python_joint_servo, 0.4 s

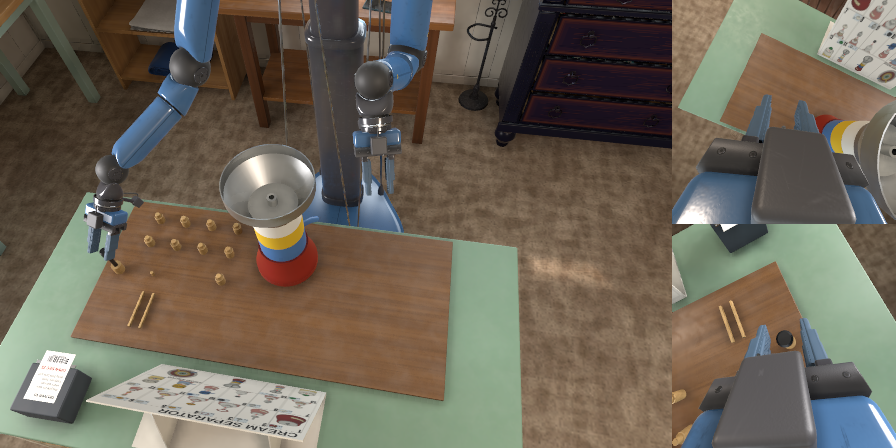R joints 34 20 52 24 -33 -34, 597 -502 120, 66 -18 -73, -26 -96 0, 44. L joints -11 -10 134 -16 -88 21, 472 202 362, 62 16 -77, 25 -97 0, 36. Torso joints 844. Base. Camera 1107 253 1197, -53 -13 -84, -17 98 -4
right.servo_j([0.589, 0.340, 0.910, 0.418, -0.568, -0.595])
right.gripper.move(0.044)
left.servo_j([-0.191, -0.170, 2.344, -0.278, -1.528, 0.358])
left.gripper.move(0.036)
torso.move(0.844)
base.move(0.000, 0.000, 0.000)

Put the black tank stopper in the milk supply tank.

right.servo_j([0.589, 0.366, 0.822, 0.462, -0.511, -0.647])
